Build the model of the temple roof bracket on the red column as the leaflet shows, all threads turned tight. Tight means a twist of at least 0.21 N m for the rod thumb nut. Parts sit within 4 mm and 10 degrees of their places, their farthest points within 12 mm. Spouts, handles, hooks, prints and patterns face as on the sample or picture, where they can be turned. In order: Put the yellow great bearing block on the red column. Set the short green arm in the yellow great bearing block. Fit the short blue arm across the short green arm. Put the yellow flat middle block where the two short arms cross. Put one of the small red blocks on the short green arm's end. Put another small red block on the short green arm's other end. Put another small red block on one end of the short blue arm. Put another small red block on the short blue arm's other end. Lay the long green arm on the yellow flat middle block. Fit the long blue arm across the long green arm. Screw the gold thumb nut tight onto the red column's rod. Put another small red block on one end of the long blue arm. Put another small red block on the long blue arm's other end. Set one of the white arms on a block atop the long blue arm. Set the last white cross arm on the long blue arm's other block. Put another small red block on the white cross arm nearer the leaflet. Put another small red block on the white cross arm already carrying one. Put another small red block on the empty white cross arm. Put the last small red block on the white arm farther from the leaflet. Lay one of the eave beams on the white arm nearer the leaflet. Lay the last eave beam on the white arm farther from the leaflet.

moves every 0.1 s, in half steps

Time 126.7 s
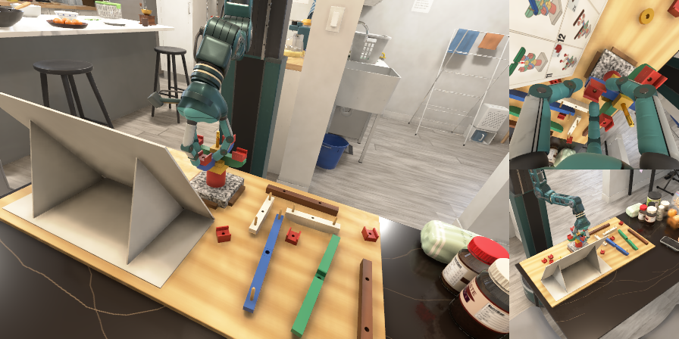C533 R481572374501600502538498592042t500470652i526515652m475515652e490518455

R500444500
R502440499
R502450499
R500464500
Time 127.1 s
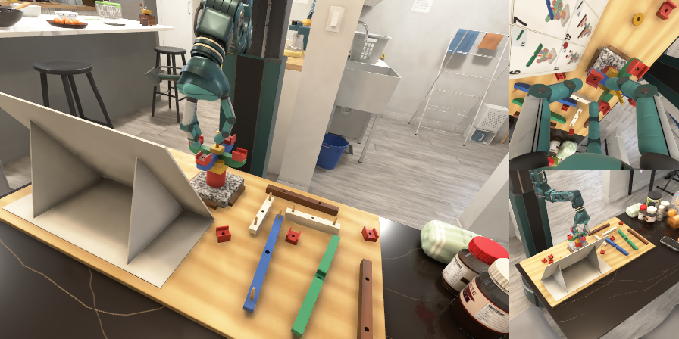C533 R481562374501600501538498592043t500470652i526515652m474515652e490518454

R500482500
hold
hold
R500500500
B500500506
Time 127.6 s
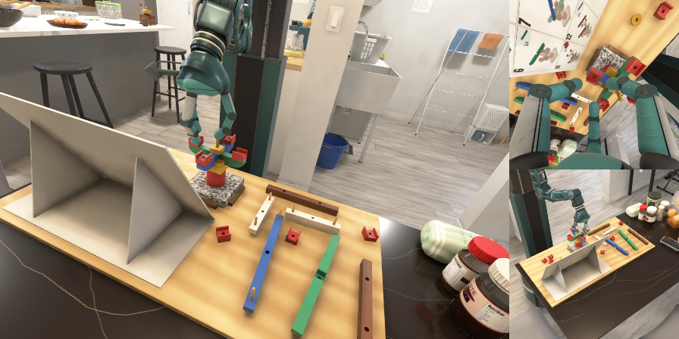C533 R481560374501600502538498592043t500470652i526515652m474515652e490518453

B500500516
B500500530
R502500499 B500500541
B500500552
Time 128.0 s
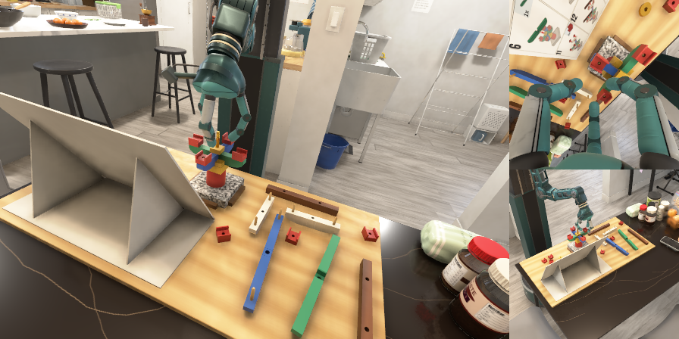C533 R491560373501600502530498595043t500470652i526515652m474515652e493518453

B500500561
R503500501 B500500569
B500500575
B500500580
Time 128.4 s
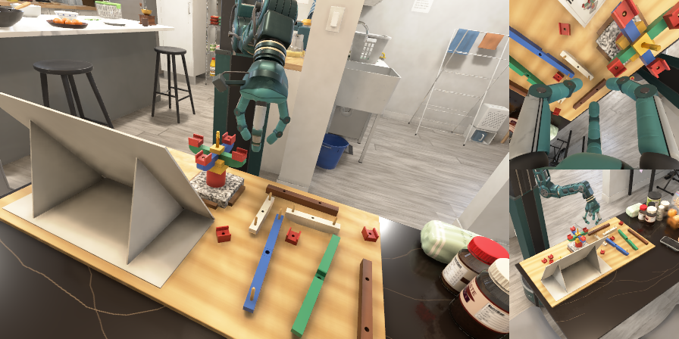C533 R514560374501600502510498599043t500470652i526515652m474515652e499518452

B500500583
B500500584
B500500582
B500500580
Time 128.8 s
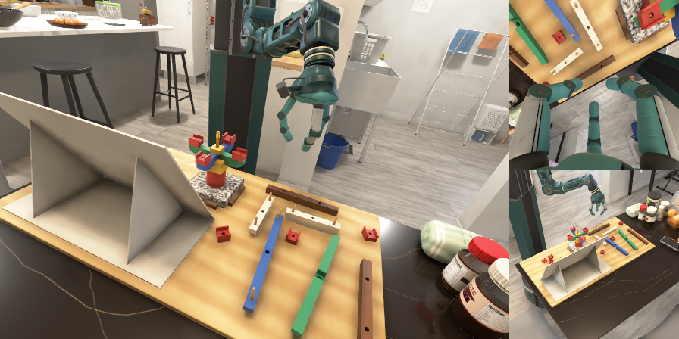C533 R540560381500600502487498599043t500470652i526515652m474515652e506518453

B500500576
B500500569
B500500561
B500500552
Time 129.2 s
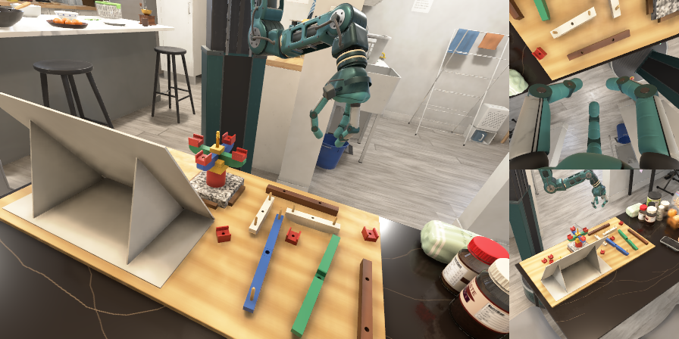C533 R559560391500600502468498595043t500470652i526515652m474515652e513518456

B500500541
B500500529
R498500498 B500500516
R496500497 B503500506
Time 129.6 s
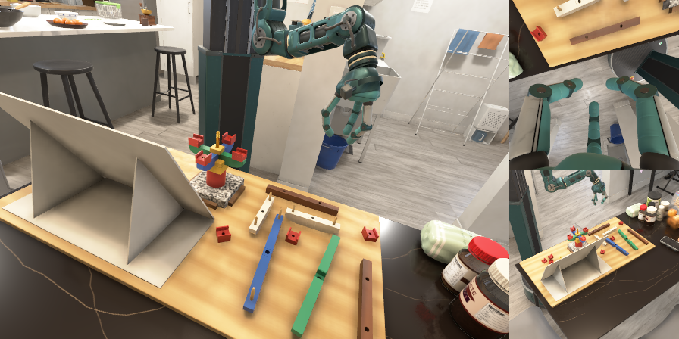C533 R565560395500600502461498592043t500470652i526515652m474515652e515518457

B513500500
B529500499
R503502495 B544500499
B553500500
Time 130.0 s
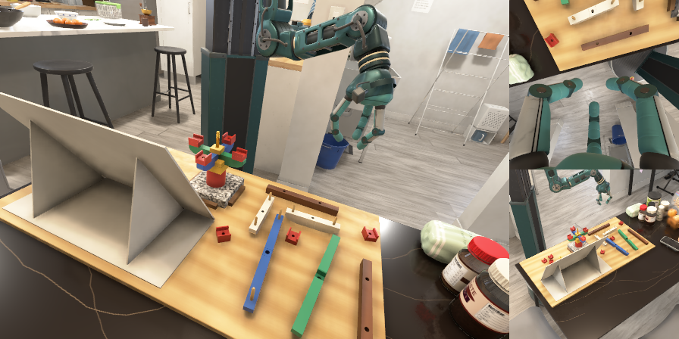C533 R570560385500600501461499592043t500470652i526515652m474515652e519518449

B554500500
B547500500
B533500500
B516500500
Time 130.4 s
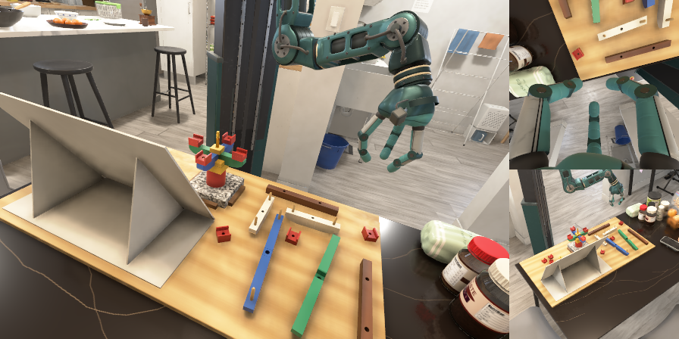C533 R579561367499600503461497592043t500470652i526515652m474515652e528518431

hold
hold
hold
hold
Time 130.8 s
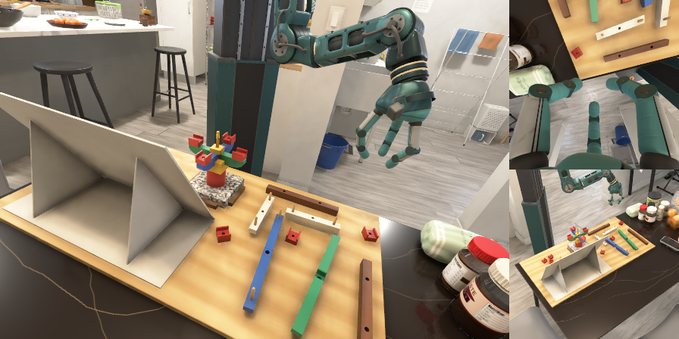C533 R578560369500600502461498592043t500470652i526515652m474515652e528518431

hold
hold
hold
hold
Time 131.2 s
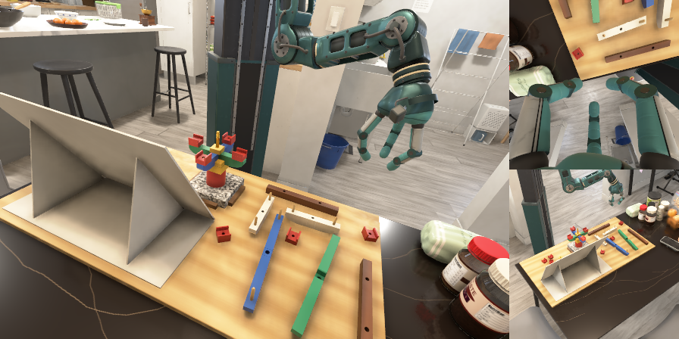C533 R579560368500600502461498592043t500470652i526515652m474515652e528518430

hold
hold
R500506498
R500518498e500516500
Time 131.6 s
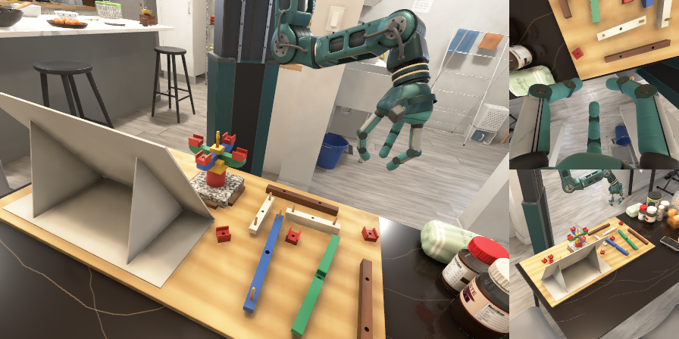C533 R578561368500600502461498592043t500470652i526515652m474515652e528518431

R500532500e500534500
R500542502e500546500
R500540500e500546500
R500532500e500536500
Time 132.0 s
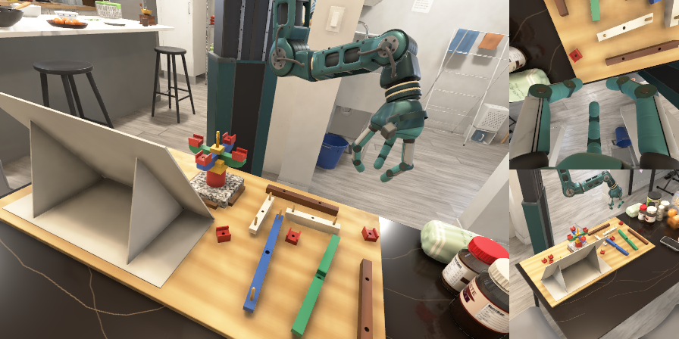C533 R578569368500600502461498592043t500470652i526515652m474515652e528526431

hold
hold
R500500500
hold
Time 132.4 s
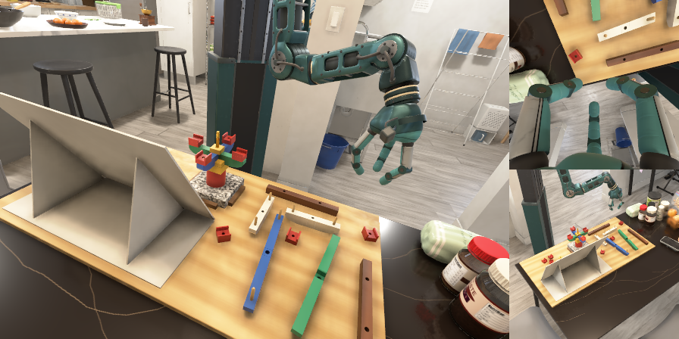C533 R578570368500600502461498592043t500470652i526515652m474515652e528528430

hold
R487510481500506500500
R475522462500514500500
R459534439500520500500
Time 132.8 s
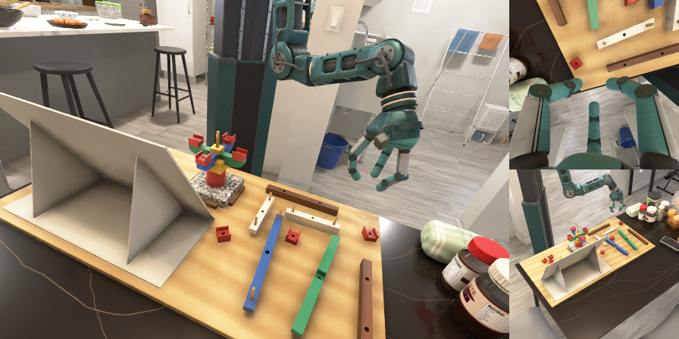C533 R575573363500600502467498594043t500470652i526515652m474515652e529528429

R448542424498524500500
R440550413498528502500
R437552408498528502500
R437552408498526502500
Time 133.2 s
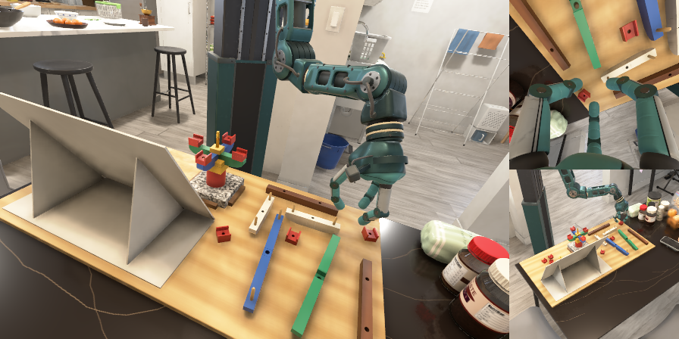C533 R563583346500600502485498599043t500470652i526515652m474515652e530526422

R440548413496524499500
R448542424496520499500
R457534439496516501500
R470524455498512502500
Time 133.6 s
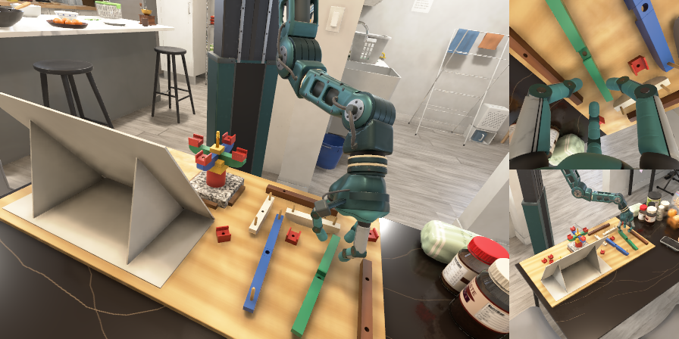C533 R553591331500600501498499600043t500470652i526515652m474515652e530523411

R481514472498508502500
R491508486
hold
R500500500
hold
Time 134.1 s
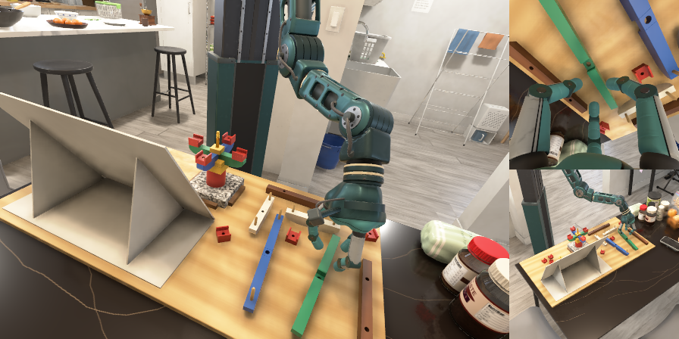C533 R551593328500600500501500600043t500470652i526515652m474515652e531522407

R500502500
R500516500
R500532500
R500538502
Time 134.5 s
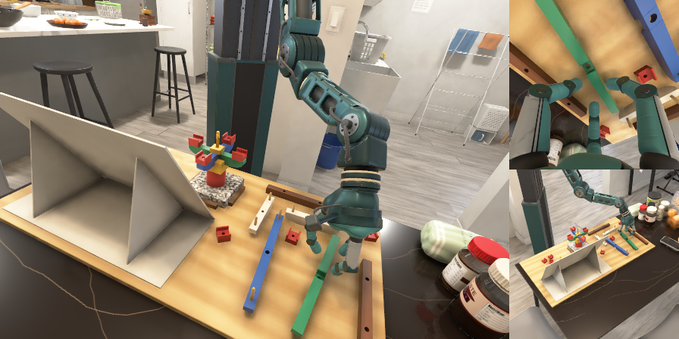C533 R551597328500600500501500600043t500470652i526515652m474515652e531521407

R500532500
R500526500
R500520500
R498516502
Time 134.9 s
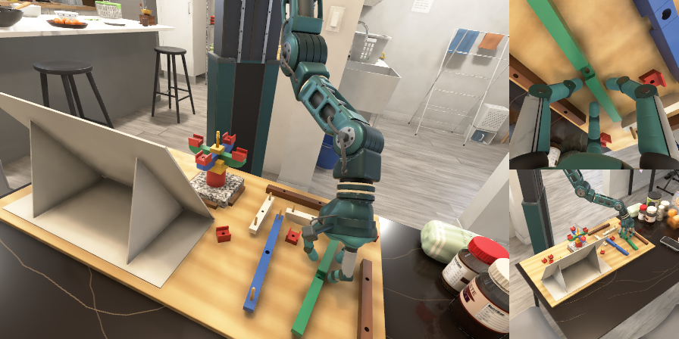C533 R551602328499600500501500600043t500470652i526515652m474515652e532520405

R498510502
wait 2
R498500500
hold
Rt500502500i498499500m502499500
